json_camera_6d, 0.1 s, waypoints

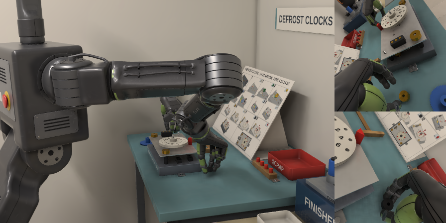R 131 176 1307, 3 97 24, 71 -19 68, 17, tips 15 29 124, 24 61 126, 6 61 126, -10 42 56, -22 42 51. L 12 66 1622, 4 97 24, -48 -19 86, 31, tips 15 -24 124, 24 -70 125, 6 -70 125, -10 -40 66, -22 -39 60. Base. Camera 514, -3 -97 -24
{"right": {"position": [0.131, 0.176, 1.307], "rotation": [-0.706, -0.150, 0.692, 0.707, -0.194, 0.680], "gripper": 0.017, "thumb": [0.015, 0.029, 0.124], "index": [0.024, 0.061, 0.126], "middle": [0.006, 0.061, 0.126], "ring": [-0.010, 0.042, 0.056], "little": [-0.022, 0.042, 0.051]}, "left": {"position": [0.012, 0.066, 1.622], "rotation": [-0.878, 0.145, -0.455, -0.477, -0.194, 0.857], "gripper": 0.031, "thumb": [0.015, -0.024, 0.124], "index": [0.024, -0.070, 0.125], "middle": [0.006, -0.070, 0.125], "ring": [-0.010, -0.040, 0.066], "little": [-0.022, -0.039, 0.060]}, "base": [0.000, 0.000, 0.000]}

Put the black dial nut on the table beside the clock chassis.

{"right": {"position": [0.131, 0.187, 1.310], "rotation": [-0.707, -0.151, 0.691, 0.706, -0.198, 0.679], "gripper": 0.002, "thumb": [0.017, 0.046, 0.119], "index": [0.022, 0.052, 0.123], "middle": [0.006, 0.052, 0.122], "ring": [-0.010, 0.042, 0.057], "little": [-0.021, 0.042, 0.051]}, "left": {"position": [0.013, 0.067, 1.622], "rotation": [-0.878, 0.145, -0.455, -0.476, -0.193, 0.858], "gripper": 0.030, "thumb": [0.015, -0.024, 0.124], "index": [0.024, -0.071, 0.125], "middle": [0.006, -0.070, 0.125], "ring": [-0.010, -0.040, 0.065], "little": [-0.021, -0.040, 0.059]}, "base": [0.000, 0.000, 0.000]}
